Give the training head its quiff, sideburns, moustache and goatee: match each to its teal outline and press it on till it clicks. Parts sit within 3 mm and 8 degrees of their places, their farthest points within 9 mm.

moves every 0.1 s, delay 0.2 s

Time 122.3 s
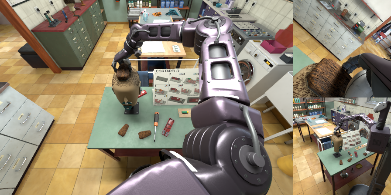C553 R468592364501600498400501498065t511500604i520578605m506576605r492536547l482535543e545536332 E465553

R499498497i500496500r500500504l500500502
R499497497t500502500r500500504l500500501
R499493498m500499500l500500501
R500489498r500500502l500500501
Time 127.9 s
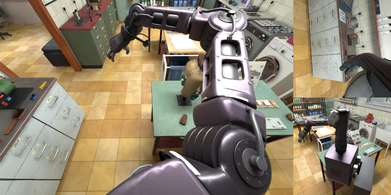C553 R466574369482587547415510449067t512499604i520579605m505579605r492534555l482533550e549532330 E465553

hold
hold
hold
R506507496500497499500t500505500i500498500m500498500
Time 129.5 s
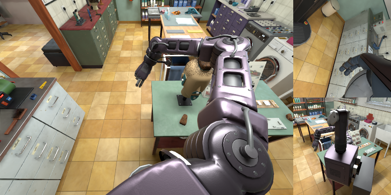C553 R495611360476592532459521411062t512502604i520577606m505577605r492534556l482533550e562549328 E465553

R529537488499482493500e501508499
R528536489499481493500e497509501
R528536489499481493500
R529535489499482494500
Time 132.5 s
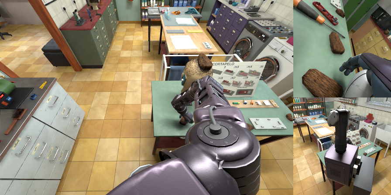C553 R570685340500600500589500454062t512502604i520577606m505577605r492534556l482533550e558581322 E465553

hold
R500501502
R500503504
R499505505
R499507504500499501500t500505500i500497499m500495500
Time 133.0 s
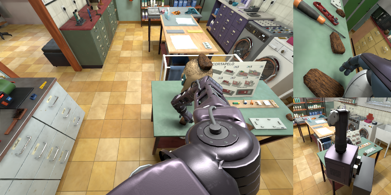C553 R570685341500600500589500454062t512502604i520577606m505577605r492534556l482533550e557582322 E465553

R500509503
R500510502t500504500i500496500m500496500
R499510500t500505500m500498500r500500499l500500499
R499509499t500501500m500500501
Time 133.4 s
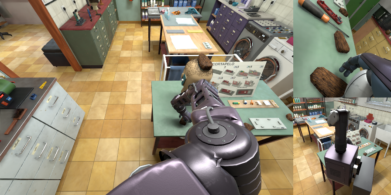C553 R570689343499600500589501455054t513506604i520574605m505572605r492534556l482533550e554587321 E465553

R500506499m500500501
R499504499m500501500
Rt500499500m500500499l501500500
Rr500500501
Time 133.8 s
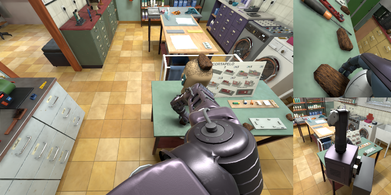C553 R570692343499600500589501455052t513508604i520572606m505572606r492534555l482533550e552590320 E465553

hold
Rt500505500i500496500m500495500
hold
Rt500505500i500496500
Rt500504500i500495500m500495500
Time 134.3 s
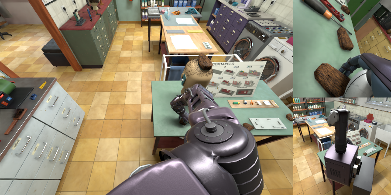C553 R570692343499600500589501455047t513510604i520569606m505569605r492534556l483533550e552590320 E465553

Rt500504500i500495500m500495500
Rt500504500i500495500
Rt500499500i500494500m500501500
Ri500494500m500501500
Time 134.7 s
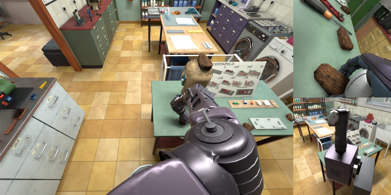C553 R570692343499600500589501455039t513513605i520564606m505565605r492534556l483533550e552590320 E465553

Rt500501500i500499500m500499500
Rt501513498i499497499m500494499r500500498l500500499
Rt501519496i499495498m500492498l500500498
Rt501514498i499495499m500494499r500500497
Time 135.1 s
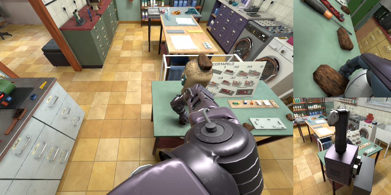C553 R570692343499600500589501455038t513513605i520562606m505564605r492534556l483533550e552590320 E465553

R500497499t501514497i499492498m500493498l500500498
R500492499t501516497i499491498m500491498r500500498l500500498
R499485499t501518496i499490498m500490497r500500498
R498479497t501520496i499489498m500489497r500500498l501500498
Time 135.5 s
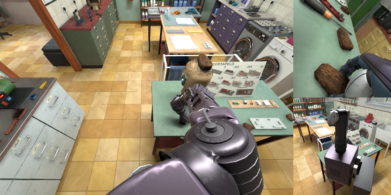C553 R570691343499600500589501455035t513515604i520562605m505564605r492534553l482533547e553589320 E465553

R498478496r500500498
R499482496t501521495r500500498l500501498
R499489497t502522495i499489498r500500498l500500498
R499494499m499489497r500501498l500500498
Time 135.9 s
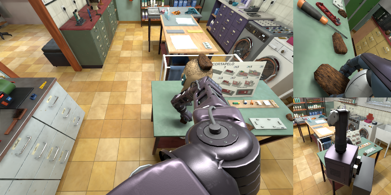C553 R569684342499600500589501455035t513515604i520561605m506563605r492533550l483533545e558581322 E465553

Rt502523495l500501499
Rt502523494
R499500499t502524494i499488497m500488497r499501499
Rl500501499
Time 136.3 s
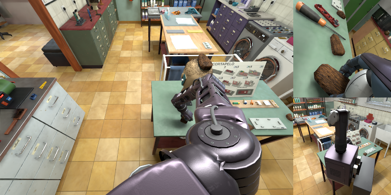C553 R569682342499600500589501455035t513515604i520561605m505563605r492534548l482534543e559580323 E465553

Rt502525493m500488496
R499498499502500501500t502526493i499487497m499487496r500501499
R498496500505499503500
R495493502508499507500t503527492
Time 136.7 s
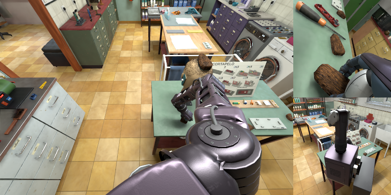C553 R569682342499600501589501455035t513515604i520561605m505563605r491535547l482535543e559579322 E465553

R491489504511498510500
R484486508513498512500
R477485512513499514500
R471484516513499515500
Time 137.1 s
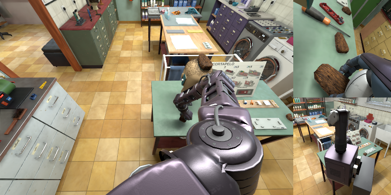C553 R565679344486598515589519459034t513515604i520561605m505563605r492536547l482535542e567573321 E465553

R468483518513499516500
R466482520513500517500
R464482522512500517500
R461482523511500517500
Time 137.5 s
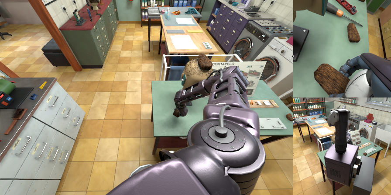C553 R552672352465588531582545465034t513515604i520561605m505563605r492536547l482535542e572567320 E465553

R460482524510501518500
R459481525509502519500
R458481525509502519500
R458482525508502519500
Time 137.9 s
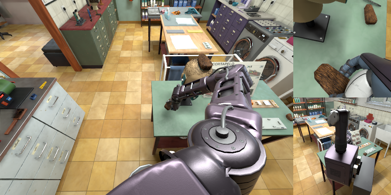C553 R535664363445572544567568472034t513515604i520561605m505563605r492536547l482535542e573566320 E465553

R458482525507503519500
R459482526506504519500e487501508
R460482525505504519500
R461482525505504520500
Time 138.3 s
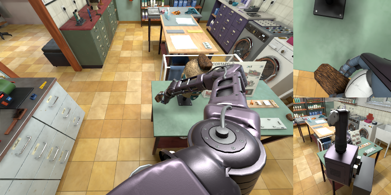C553 R518656373431550552545586477034t513515604i520561605m505563605r492536547l482535542e569567322 E465553

R462482523504505520500
R464483522503506519500
R465484521502506519500
R467484519502506519500
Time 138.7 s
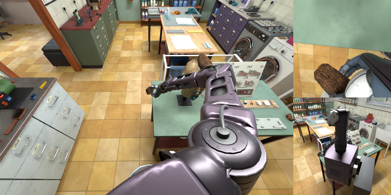C553 R503648384424527559519596479034t513515604i520561605m505563605r492536547l482535542e563569324 E465553

R470484518501507519500
R473485517500508519500t501527492
R475486515500509519500
R478487513500509519500
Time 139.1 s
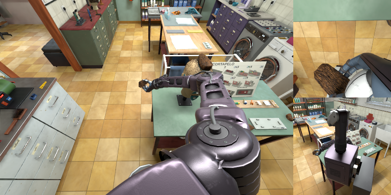C553 R490642392426507567490597480034t513515604i520561605m505563605r492536547l482535542e558580323 E465553

R480487512499510518500
R484487510499510518500
R486487509498511518500
R489489507498511517500
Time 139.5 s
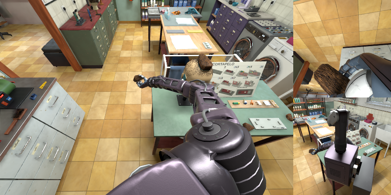C553 R482636398436490576463591481034t513515604i520561605m505563605r492536547l482535542e553589320 E465553

R491490506498512516500
R494492503499510513500
R498495501
R500498499500501502500
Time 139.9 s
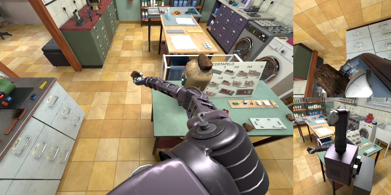C553 R479632402452480585441580486034t513515604i520561605m505563605r492536547l482535542e549597316 E465553

hold
R499499498
R498498499500501501500
R498495500499505506500
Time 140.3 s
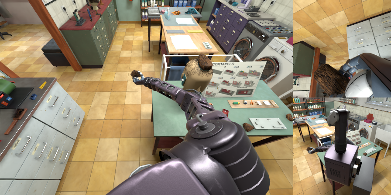C553 R479632402453479586440579486034t513515604i520561605m505563605r492536547l482535542e548597316 E465553

R499494500498510511500
R501493500498513514500
R504493499497514515500
R506493498497515514500
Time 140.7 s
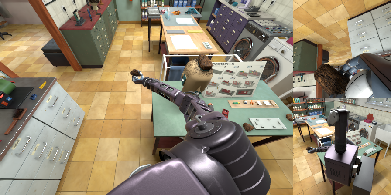C553 R480630403466476591429570492034t513515604i520561605m505563605r492536547l482535542e547602312 E465553

R508494497498516513500
R510495496498516513500
R512495495498516513500
R514495494499516513500
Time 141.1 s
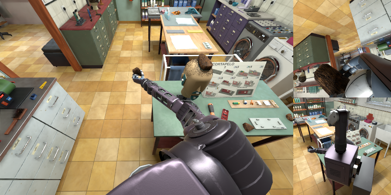C553 R484628402491476597416555506034t513515604i520561605m505563605r492536547l482535542e544609305 E465553

R515496493499517512500
R516497492499517511500
R517497492499517511500
R519498492499518510500
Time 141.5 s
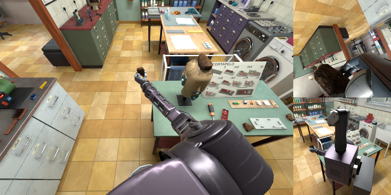C553 R491627400518479596412540525034t513515604i520561605m505563605r492536547l482535542e538617296 E465553

R520498491500518510500
R520499490500519509500e475509481
R520499490500519509500e484505488
R521498491501519508500e492502494
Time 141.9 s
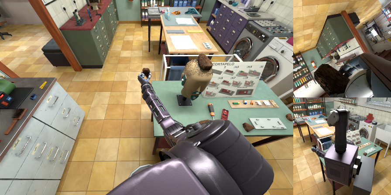C553 R501627397544485589416528546034t513515604i520561605m505563605r492536547l482535542e528622287 E465553

R522498491501519508500e498501498
R522499491501519507500e502499502
R522499492502519507500e503498505
R522499492502520506500e497498505
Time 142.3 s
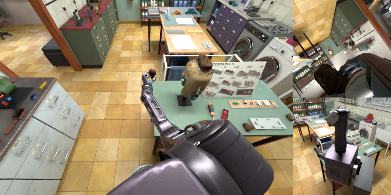C553 R510627394567491574428519567034t513515604i520561605m505563605r492536547l482535542e527622286 E465553

R521499492502520506500
R520500492502520505500
R521500492503520504500
R520500493503519504500
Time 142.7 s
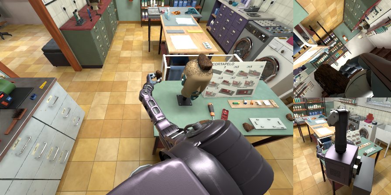C553 R520627390585496552449511585034t513515604i520561605m505563605r492536547l482535542e524621287 E465553

R520500493503520504500
R518500495503520503500
R516500496504520502500
R513500497504518501500
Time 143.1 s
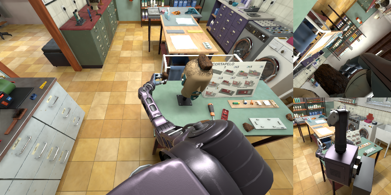C553 R529627387596499527474505596034t513515604i520561605m505563605r492536547l482535542e519619292 E465553

R510499497503515501500t503527492i498486496m500486495
R506499498502511501500
R504499499501508501500
hold
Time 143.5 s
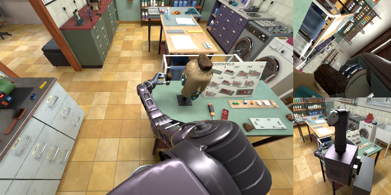C553 R534627386600500505495501600034t513515604i520561605m505563605r492536547l482535542e515614298 E465553

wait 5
R500500498
hold
hold
hold
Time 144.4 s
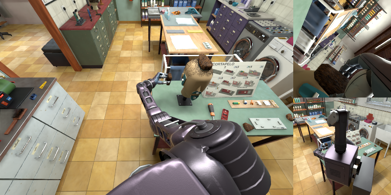C553 R535628386600500502498500600034t513515605i520561605m505563605r492536547l482535542e514613300 E465553

R506499498
R513499497
R521498496499500500500
R527498496
R531499496499501499500
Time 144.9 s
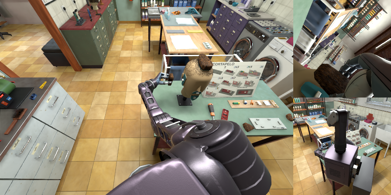C553 R539627385600500502498501600034t513515605i520561605m505563605r492536547l482535542e517615298 E465553

R531499497
R523498498
R513499498
R507499499
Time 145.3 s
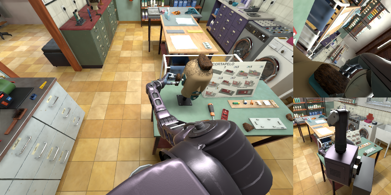C553 R551627384600500501499502600034t513515605i520561605m505563605r492536547l482535542e524617296 E465553

R505500499
R504499499
R503499499
R503499499t501527492i498487497
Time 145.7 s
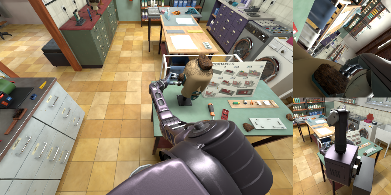C553 R554627384600500501499502600034t513515605i520561605m505563605r492536547l482535542e526617296 E465553

R503499499
R503499499
R502499499
hold
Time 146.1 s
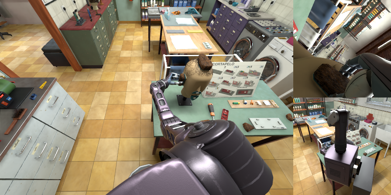C553 R555627385600500501499502600034t513515604i519561605m505563605r492536547l482535542e526617296 E465553

R500499498
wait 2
R501499499t501531490i499484496m500485495
R502499499t503537485i499481494m499482493
R503499499t503538484i499480494m499481492
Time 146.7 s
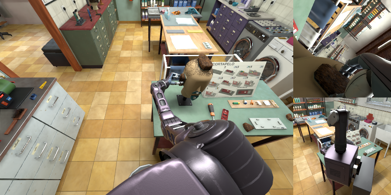C553 R556627384600500501499502600034t513515604i519561605m505563605r492536547l482535542e527617296 E465553

R504499498
R507499498
R509499499
R512499499
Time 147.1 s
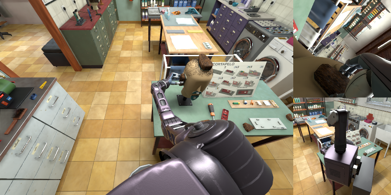C553 R557627385600500501499502600034t513516604i521561605m505563605r492536547l482535542e528617296 E465553

R514499498
R515498498
R515499498
Rt504539484m499482494
